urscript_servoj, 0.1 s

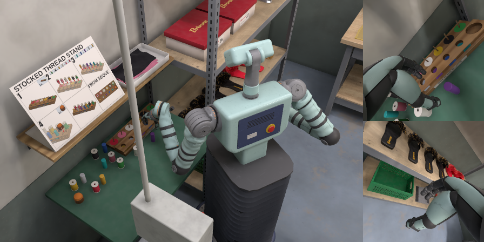R joints -38 30 -5 136 28 -62 34, 223 -300 9, 0 0 -100, 100 1 0, 55, tips 13 5 105, 18 73 105, 3 73 106. L joints 6 13 11 135 48 -130 69, 381 340 143, 0 -1 -100, -89 -46 1, 54, tips 13 -6 105, 18 -73 105, 3 -73 106. Torso joints 285. Base. Camera -938 770 1544, 64 -30 -71, -44 -90 -2
servoj([-0.6637, 0.5191, -0.0936, 2.3811, 0.4926, -1.0753, 0.5976]) # right
rq_move(80) # right
set_thumb([0.013, 0.005, 0.105]) # right
set_index([0.018, 0.073, 0.105]) # right
set_middle([0.003, 0.073, 0.106]) # right
servoj([0.1070, 0.2298, 0.2000, 2.3499, 0.8336, -2.2738, 1.1983]) # left
rq_move(84) # left
set_thumb([0.013, -0.006, 0.105]) # left
set_index([0.018, -0.073, 0.105]) # left
set_middle([0.003, -0.073, 0.106]) # left
set_torso([0.285])
set_base([0.000, 0.000, 0.0000])

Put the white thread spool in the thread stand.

rq_move(79) # right
set_index([0.018, 0.074, 0.105]) # right
set_middle([0.003, 0.074, 0.106]) # right
servoj([0.0538, 0.2551, 0.2581, 2.3312, 0.7998, -2.2041, 1.1977]) # left
rq_move(85) # left
set_index([0.018, -0.072, 0.105]) # left
set_middle([0.003, -0.073, 0.105]) # left
set_base([0.000, 0.000, -0.0004])
